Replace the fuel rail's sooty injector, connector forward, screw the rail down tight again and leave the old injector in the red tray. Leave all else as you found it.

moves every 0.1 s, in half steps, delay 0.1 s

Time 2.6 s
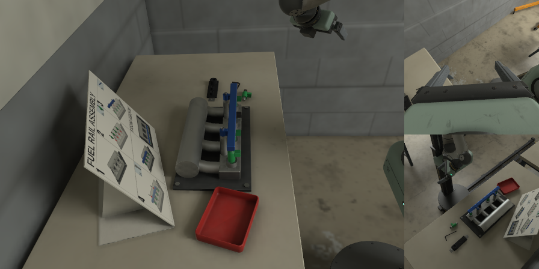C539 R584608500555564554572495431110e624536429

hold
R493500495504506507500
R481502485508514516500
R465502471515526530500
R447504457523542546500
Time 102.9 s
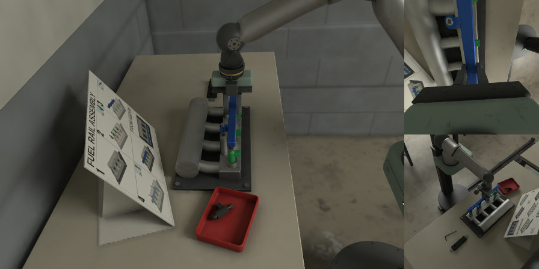C539 R511649462500600500600500490022e597563470

R500508500
R502508499e497508508
R502510499
R500510500
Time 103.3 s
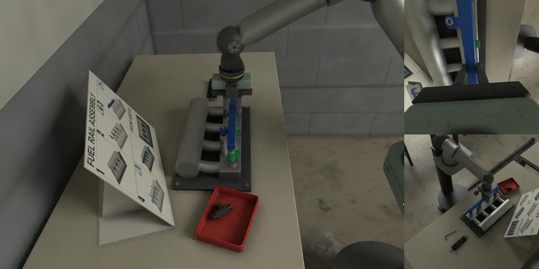C539 R511651462500600500600500490022e597564471

R502510499
R502506499
hold
hold
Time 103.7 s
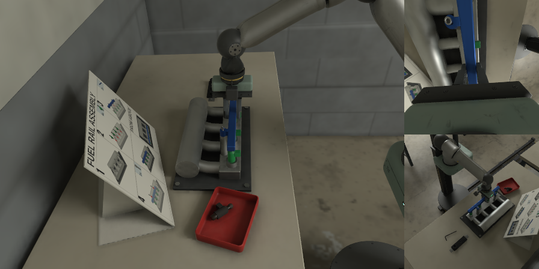C539 R511653462499600500600501490022e596564472

R500498500500500500500
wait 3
R500500500500500500524
hold
hold
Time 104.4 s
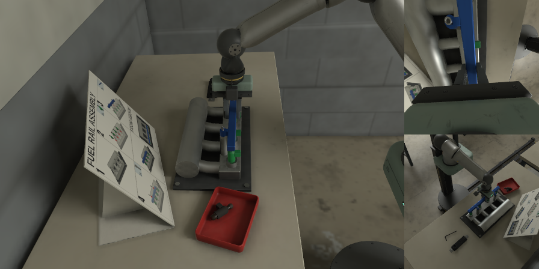C539 R511653462499600500600501490026e596564472

hold
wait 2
R500492500
R501482497499498498500
R500466496499486498500
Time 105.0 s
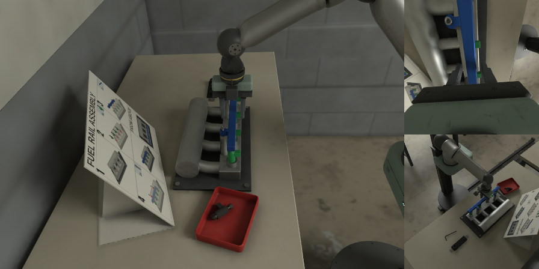C539 R511652462499600500600501491046e597564471

R495452491500470500500
R493450481502448499500
R489458470502430499500
R484470459500416500500e486516507
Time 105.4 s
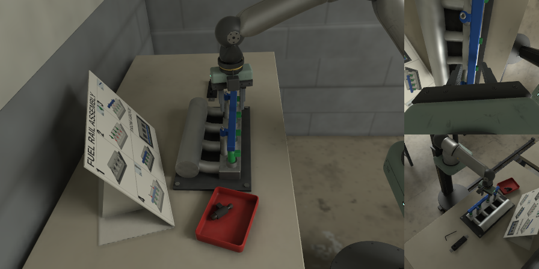C539 R510643460500600500599500514046e597563470

R482480451500410500472e479524511
R478492448500408500500
R480500447499408498500
R484514454499416498500
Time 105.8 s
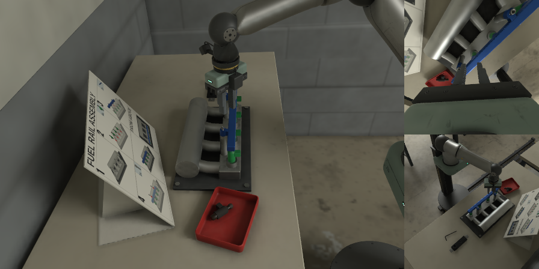C539 R506638450500600500568500573017e593567472

R486524464498426501500
R490530476498446501500
R494530488500468500500
R498526496500484500500
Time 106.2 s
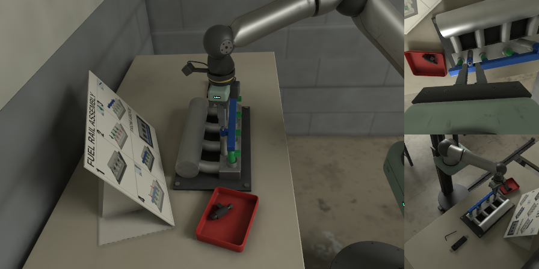C539 R503642441501600500519500598018e587573473

R502516499500496500482
R500508500
hold
hold
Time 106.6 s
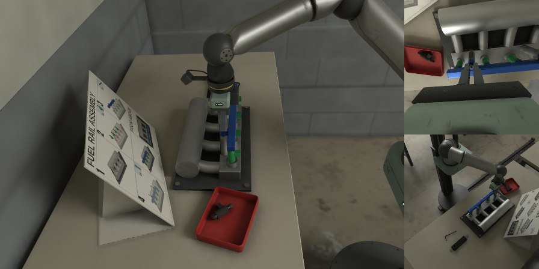C539 R503646441501600500513500599008e586575473

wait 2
R500504500500550500500e502492495
R498504501500598500500
R498504501500614500500
R498504501502618499500
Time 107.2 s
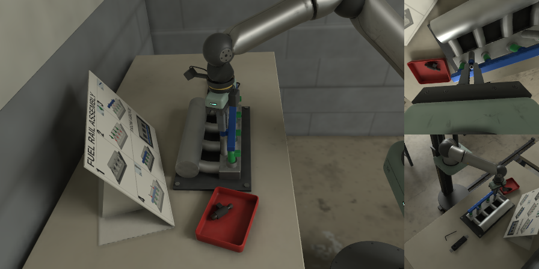C539 R503646441501600499547500588008e586572471

R498504501502618499500e503472470
R501504502503618501500
R501504502502618499500
R501504502500618500500e502480468
